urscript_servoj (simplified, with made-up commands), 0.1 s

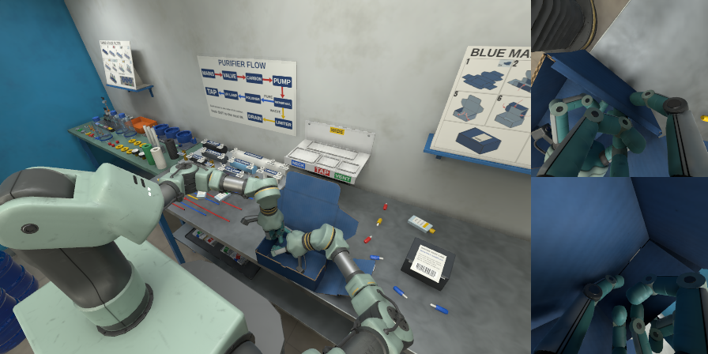R joints 51 18 -67 78 -100 67 94, 481 94 23, -15 80 -58, -18 55 81, 9, tips 0 -1 147, 16 9 109, -16 9 109. L joints 77 29 -90 102 -138 104 116, 489 108 65, 5 0 -100, 27 96 1, 14, tips 0 25 143, -18 10 95, 0 0 142. Torso joints 395. Base. Camera 22 -254 784, 63 50 -59, 57 -82 -8
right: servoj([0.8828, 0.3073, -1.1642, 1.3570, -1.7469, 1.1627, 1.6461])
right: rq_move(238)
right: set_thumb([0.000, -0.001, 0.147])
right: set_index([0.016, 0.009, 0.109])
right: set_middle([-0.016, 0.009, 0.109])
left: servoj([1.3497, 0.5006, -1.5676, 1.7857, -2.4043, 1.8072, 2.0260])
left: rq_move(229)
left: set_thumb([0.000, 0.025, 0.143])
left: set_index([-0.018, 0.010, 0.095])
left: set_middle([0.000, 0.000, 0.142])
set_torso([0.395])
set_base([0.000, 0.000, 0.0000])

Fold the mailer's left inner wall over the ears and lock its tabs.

right: servoj([0.8868, 0.2893, -1.1674, 1.3471, -1.7483, 1.1610, 1.6498])
right: rq_move(236)
right: set_thumb([0.000, 0.002, 0.146])
right: set_middle([-0.016, 0.009, 0.108])
left: servoj([1.3481, 0.4885, -1.5665, 1.7799, -2.4042, 1.8043, 2.0273])
left: rq_move(255)
left: set_thumb([0.000, 0.017, 0.139])
left: set_middle([0.000, 0.001, 0.142])
